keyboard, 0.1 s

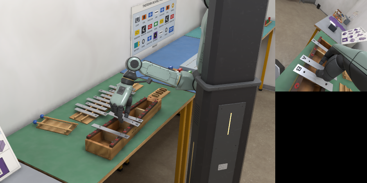R -44 899 1535, 4 99 10, -54 11 -83, 10, tips 20 35 148, 21 74 150, 8 54 76, -14 52 67. Base. Camera 994, 1 44 90, 100 -3 0

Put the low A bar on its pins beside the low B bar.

-
